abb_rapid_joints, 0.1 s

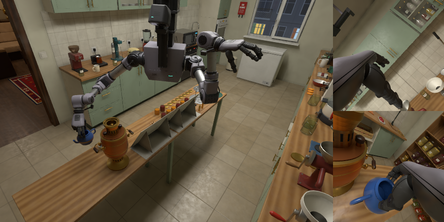R joints -2 52 104 58 -60 -10, 476 -469 294, 0 0 -100, 94 33 0, 64, tips 14 6 125, 24 85 126, 5 85 126, -12 42 56, -28 40 51. L joints 72 17 118 137 110 164, 511 433 867, 27 67 -69, -50 -51 -69, 96, tips 15 12 123, 26 -105 124, 5 -106 125, -16 -106 122, -40 -102 103. Torso joints 609. Base. Camera 1314 210 1117, -82 -12 -55, -16 99 4
T_ROB_R: MoveAbsJ [-1.9,51.6,104.2,57.8,-60.3,-9.6], vmax, fine, tool0;
T_ROB_R: g_MoveTo 63.6;
T_ROB_R: Set_thumb [14.2,6.4,124.6];
T_ROB_R: Set_index [23.9,84.9,125.6];
T_ROB_R: Set_middle [5.0,85.2,125.5];
T_ROB_R: Set_ring [-11.7,42.4,56.1];
T_ROB_R: Set_little [-27.7,39.9,50.6];
T_ROB_L: MoveAbsJ [72.4,17.2,118.3,136.7,109.6,164.5], vmax, fine, tool0;
T_ROB_L: g_MoveTo 96.0;
T_ROB_L: Set_thumb [15.0,12.0,123.1];
T_ROB_L: Set_index [25.9,-105.4,124.4];
T_ROB_L: Set_middle [5.0,-106.2,125.3];
T_ROB_L: Set_ring [-16.1,-106.3,121.7];
T_ROB_L: Set_little [-39.7,-102.0,103.2];
Set_torso [608.8];
Set_base [0.0,0.0,0.0];

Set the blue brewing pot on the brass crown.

T_ROB_R: MoveAbsJ [0.1,53.7,110.2,56.7,-65.0,-2.2], vmax, fine, tool0;
T_ROB_R: g_MoveTo 49.2;
T_ROB_R: Set_thumb [16.7,36.6,120.8];
T_ROB_R: Set_index [23.0,68.7,124.3];
T_ROB_R: Set_middle [5.0,69.8,123.1];
T_ROB_R: Set_ring [-11.6,42.5,55.9];
T_ROB_R: Set_little [-27.4,39.6,50.7];
Set_base [0.2,-0.1,0.0];
